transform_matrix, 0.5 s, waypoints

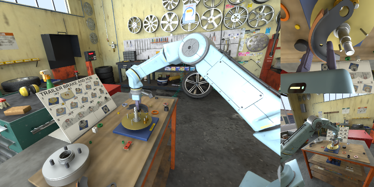R 687 7 115, 0 0 -100, -59 81 0, 33. Base. Camera 137 382 451, 76 -55 -36, -61 -79 -8
matrix: -0.808 -0.589 0.004 0.687 -0.589 0.808 0.000 0.007 -0.003 -0.003 -1.000 0.115; gripper: 0.033
base: 0.000 0.000 0.000

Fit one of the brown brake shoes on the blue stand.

matrix: -0.809 -0.587 0.004 0.688 -0.587 0.809 -0.001 0.007 -0.003 -0.003 -1.000 0.103; gripper: 0.020
